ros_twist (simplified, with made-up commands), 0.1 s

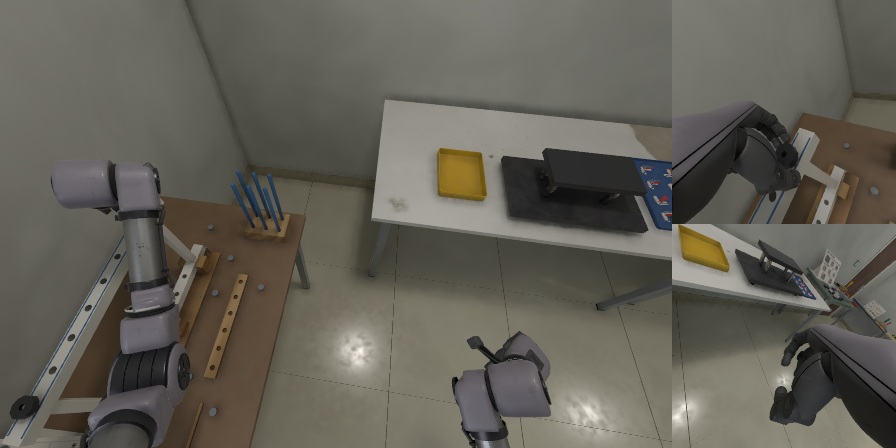R 262 -379 205, 0 0 -100, 42 -91 0, 17, tips 15 24 109, 23 69 110, 5 44 74, -11 40 66, -27 37 60. L 638 396 363, 1 -2 -100, -75 -66 1, 42, tips 15 -18 124, 23 -75 126, 5 -75 125, -11 -40 66, -27 -38 59. Base. Head -6 60. Camera 226 -8 923, 50 -6 -87, -11 -99 0

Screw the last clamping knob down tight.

right_twist: {linear: {x: 0.000, y: 0.000, z: 0.000}, angular: {x: 0.00, y: 0.00, z: 0.00}}
right_gripper: {position: 0.017}
right_thumb: {thumb_x: 0.000, thumb_y: 0.000, thumb_z: 0.000}
right_index: {index_x: 0.000, index_y: 0.000, index_z: 0.000}
right_middle: {middle_x: 0.000, middle_y: 0.000, middle_z: 0.000}
right_ring: {ring_x: 0.000, ring_y: 0.000, ring_z: 0.000}
right_little: {little_x: 0.000, little_y: 0.000, little_z: 0.000}
left_twist: {linear: {x: 0.002, y: 0.003, z: -0.004}, angular: {x: -0.01, y: 0.02, z: 2.05}}
left_gripper: {position: 0.042}
left_thumb: {thumb_x: 0.000, thumb_y: 0.000, thumb_z: 0.000}
left_index: {index_x: 0.000, index_y: 0.000, index_z: 0.000}
left_middle: {middle_x: 0.000, middle_y: 0.000, middle_z: 0.000}
left_ring: {ring_x: 0.000, ring_y: 0.000, ring_z: 0.000}
left_little: {little_x: 0.000, little_y: 0.000, little_z: 0.000}
cmd_vel: {linear: {x: 0.000, y: 0.000}, angular: {z: 0.00}}
head: {pan: 0.00, tilt: 0.00}
